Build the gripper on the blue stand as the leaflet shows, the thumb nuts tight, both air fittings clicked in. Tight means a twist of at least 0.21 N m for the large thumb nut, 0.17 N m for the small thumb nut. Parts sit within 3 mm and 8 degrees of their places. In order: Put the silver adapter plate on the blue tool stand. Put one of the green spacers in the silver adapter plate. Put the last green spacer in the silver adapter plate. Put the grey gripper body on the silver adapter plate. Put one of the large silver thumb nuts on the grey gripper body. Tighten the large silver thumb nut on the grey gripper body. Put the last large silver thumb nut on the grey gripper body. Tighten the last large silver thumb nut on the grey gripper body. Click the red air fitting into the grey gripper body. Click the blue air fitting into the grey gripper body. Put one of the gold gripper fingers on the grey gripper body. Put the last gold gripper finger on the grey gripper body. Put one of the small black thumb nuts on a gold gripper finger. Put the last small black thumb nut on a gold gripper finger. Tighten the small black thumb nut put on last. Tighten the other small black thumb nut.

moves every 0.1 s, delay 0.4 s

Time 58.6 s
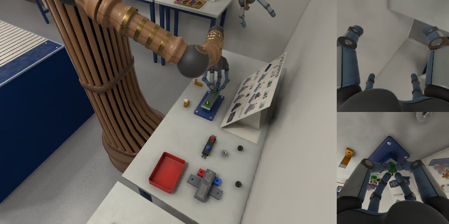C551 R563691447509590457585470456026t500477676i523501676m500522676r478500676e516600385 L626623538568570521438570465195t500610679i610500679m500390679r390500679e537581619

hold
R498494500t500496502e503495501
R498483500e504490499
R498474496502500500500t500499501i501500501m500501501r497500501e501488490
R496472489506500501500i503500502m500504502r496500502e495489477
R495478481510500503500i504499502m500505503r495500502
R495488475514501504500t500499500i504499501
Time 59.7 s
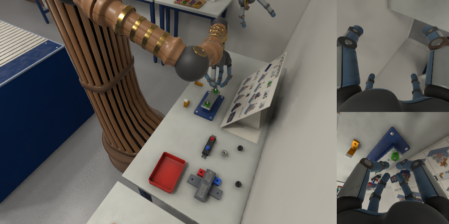C551 R562679443507594468585477453034t500473678i526500678m500526678r474500678e513595375 L626623538568570521438570465195t500610679i610500679m500390679r390500679e537581619

R496499480511501502500e475506476
R497499490
R498500498
hold
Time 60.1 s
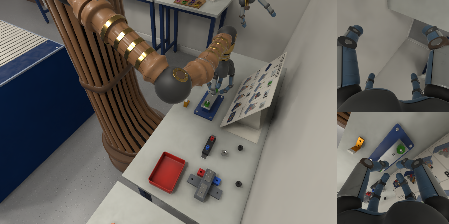C551 R560679432502600493586495449037t500472679i528500678m500528679r472500679e499598355 L626623538568570521438570465195t500610679i610500679m500390679r390500679e537581619

hold
hold
hold
R497500498
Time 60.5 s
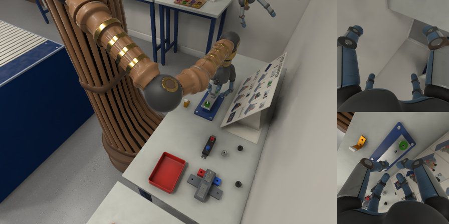C551 R559679429501600500585499448037t500472679i528500678m500528679r472500679e492600349 L626623538568570521438570465195t500610679i610500679m500390679r390500679e537581619

hold
hold
hold
Rt500496501i507500503m500504501r494500502
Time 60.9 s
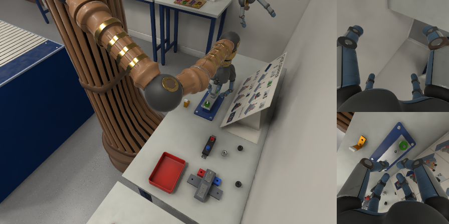C551 R559679428501600499585499448037t500472679i528500678m500528679r472500679e492600349 L626623538568570521438570465195t500610679i610500679m500390679r390500679e537581619

Rt500476506i535500509m500524506r467500508
Rt500450507i579500501m500553507r423500502
Rt500436501i600500482m500569500r403500485
Rt500444494i575500478m500559494r415500471
Rm500535492
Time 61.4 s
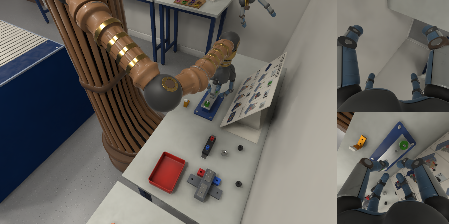C551 R559680428501600499585499448050t500465681i538500682m500534681r463500682e492600349 L626623538568570521438570465195t500610679i610500679m500390679r390500679e537581619

Rt500485495i516500489
Ri512500490r493500494
hold
R497499495t500511500m500496500
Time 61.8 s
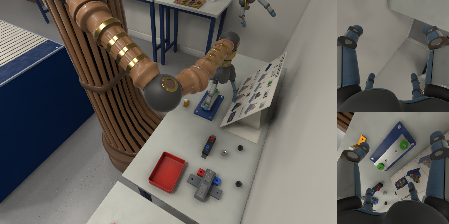C551 R559680428501600499585499448190t500395681i634500667m500605681r361500664e492600349 L626623538568570521438570465195t500610679i610500679m500390679r390500679e537581619

R492499485t500515500m500490500
R485500474501500500500m500488500
R479500462t500507500m500489500e471497474
R476499455t500504500m500489500e467494471
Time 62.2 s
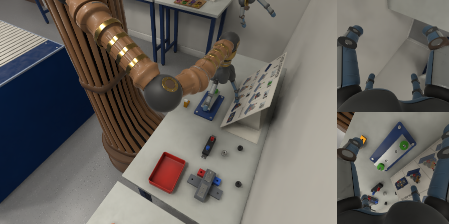C551 R559679428501600499585499448195t500393679i645500658m500608679r354500658e491600348 L626623538568570521438570465195t500610679i610500679m500390679r390500679e537581619

R474499452t500504500m500489500e463493471
R475500452500500501500t500505500m500489500e461494473
R476500450t500507500m500489500e461493476
R478501449t500507500m500489500e462492478
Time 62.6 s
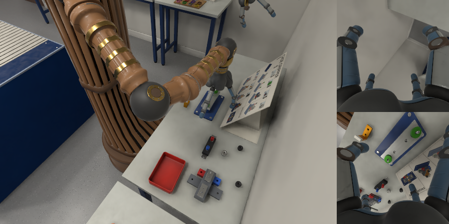C551 R551680413501600500586499448167t500407679i646500658m500594679r354500658e478599337 L626623538568570521438570465195t500610679i610500679m500390679r390500679e537581619

R481503449t500508500m500489500e464491481
R485504448t500507500m500489500e466491484
R488505447t500507500m500489500e469490486
R491506446t500508500m500488500
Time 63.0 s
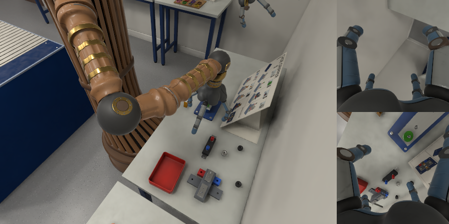C551 R540680391500600500586500448146t500415679i646500658m500580679r354500658e460596326 L626623538568570521438570465195t500610679i610500679m500390679r390500679e537581619

R495507445t500508500m500488500
R498508446t500508500m500488500
R499508447t500510500m500487500e487494495
R500508447t500512500m500487500e491494496
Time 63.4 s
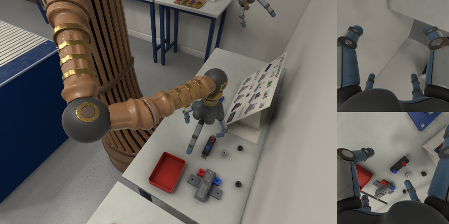C551 R535682368500600500586500448124t500424679i646500658m500567679r354500658e445592320 L625623538568570521438570465195t500610679i610500679m500390679r390500679e537581619

R501509447t500512500m500487500e494497498
R501508450t500512500m500487500e496498499
R500507456t500512500m500494500e498498499
R500506463t500512500m500494500
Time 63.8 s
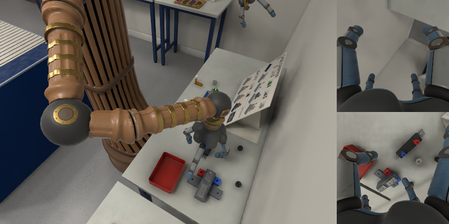C551 R535686348500600501586501448100t500434679i646500658m500554679r354500658e438591318 L626623538568570521438570465195t500610679i610500679m500390679r390500679e537581619

R500504472t500512500
R499502481t500501499m500495498
R499501491t500504498i496500503m500491497r504500503
Rt500504500i501500500m500500499r499500500
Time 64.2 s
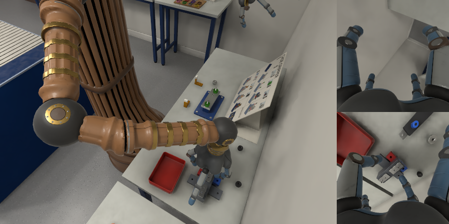C551 R535690325500600501586501448070t500451679i646500658m500541679r354500658e435589317 L625623538568570521438570465195t500610679i610500679m500390679r390500679e537581619

Rt500503500i501500500m500498500r499500500
Rt500505499i496500503m500494498r504500503
Rt500508497i493500506m500488495r508500506
Rt500499501i499500501m500505501r501500500
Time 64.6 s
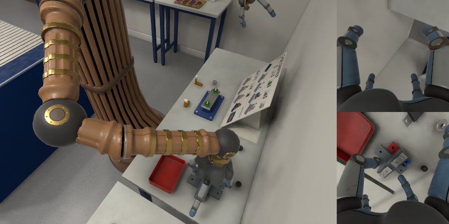C551 R535691320500600501586500448057t500458678i644500659m500534677r357500659e435590317 L625623538568570521438570465195t500610679i610500679m500390679r390500679e537581619

R500499502t500498502i507500494m500509503r493500493
Rt500497502i510500492r487500489
R500499501i505500496
Rr495500496
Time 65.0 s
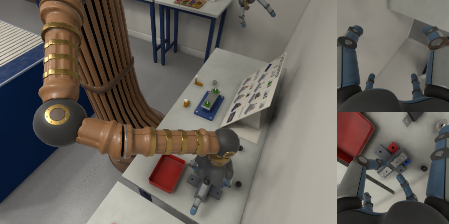C551 R535691320500600500586500448045t500464677i637500665m500528675r365500666e435590317 L626623538568570521438570465195t500610679i610500679m500390679r390500679e537581619

Rr499500499
hold
R498505500
R496514499
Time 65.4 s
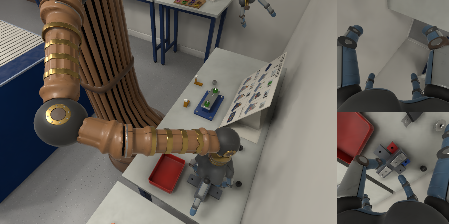C551 R536691321500600500586500448058t500461679i646500658m500538679r353500657e436590317 L626623538568570521438570465195t500610679i610500679m500390679r390500679e537581619

R496519498e504509504
R497521498e505509504
R498517499
R499512500
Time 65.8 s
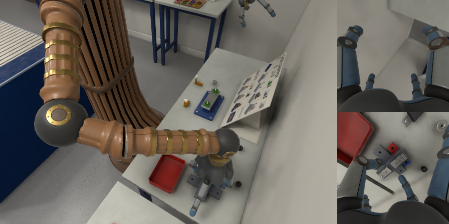C551 R535694320500600500586500448058t500461679i646500658m500538679r354500658e435591318 L625623538568570521438570465195t500610679i610500679m500390679r390500679e537581619

R499505500
hold
hold
R499500501
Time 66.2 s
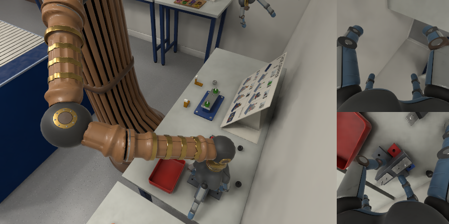C551 R535701320500600500586500448058t500461679i646500658m500538679r354500658e436595319 L626623538568570521438570465195t500610679i610500679m500390679r390500679e537581619

hold
hold
Rt500504500m500497500
Rt500509500m500491500
Rt500512500m500488500
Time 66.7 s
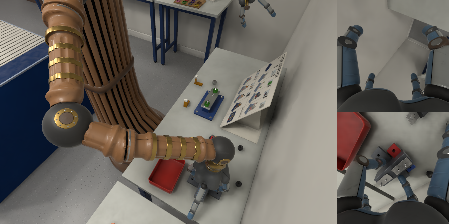C551 R535702320500600500586500448058t500461679i646500658m500538679r354500658e436595319 L625623538568570521438570465195t500610679i610500679m500390679r390500679e537581619

Rt500508500m500491500
Rt500507497i497500502m500489495r502500502
Rt500515492i494500505m500479488r505500504
Rt500523486i492500506m500467479r507500506
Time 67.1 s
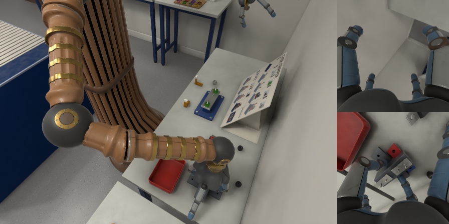C551 R535702320500600500586500448043t500469679i646500658m500532679r354500658e436595319 L626623538568570521438570465195t500610679i610500679m500390679r390500679e537581619

Ri492500506r508500506
Rt500523487i492500506m500467480r508500506
R499498500i492500505r508500506
Ri492500505r508500505
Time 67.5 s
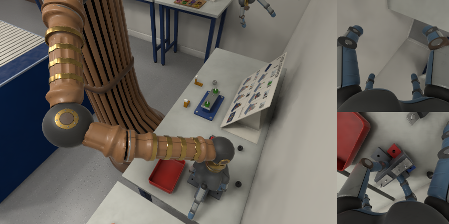C551 R535702320500600500586500448036t500472678i641500662m500528678r359500662e436595319 L626623538568570521438570465195t500610679i610500679m500390679r390500679e537581619

Ri492500505r508500505
Ri492500505r508500505
Ri492500505r508500505
R499494500i492500504r508500504
